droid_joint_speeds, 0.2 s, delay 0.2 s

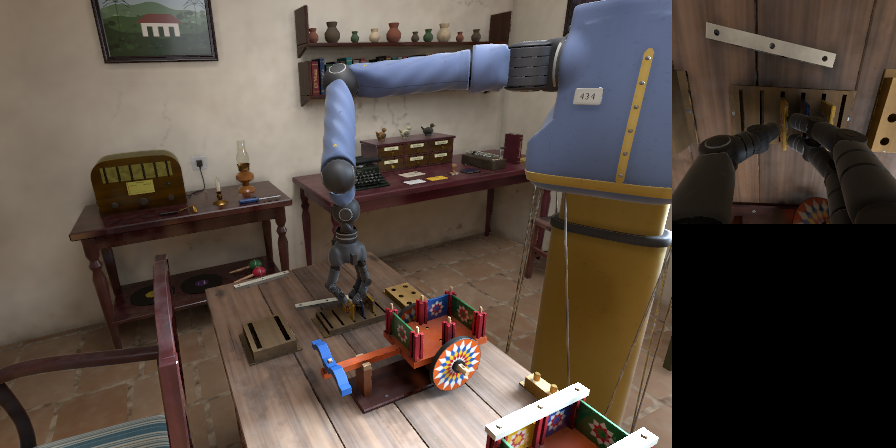R joints 90 63 -123 107 -58 -10 -26, 621 -475 80, 0 0 -100, -92 38 0, 11, tips 0 -17 177, 15 16 178, -15 16 178. Torso joints 916. Base. Camera 1353 223 676, -66 -67 -34, -70 71 -4

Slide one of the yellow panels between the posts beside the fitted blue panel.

[-0.01, -0.01, 0.00, -0.03, 0.02, 0.01, -0.02, 0.93, 0.000, 0.000, 0.000, 0.000, 0.000, 0.000, 0.000, 0.000, 0.000, 0.000, 0.000, 0.000, 0.00]
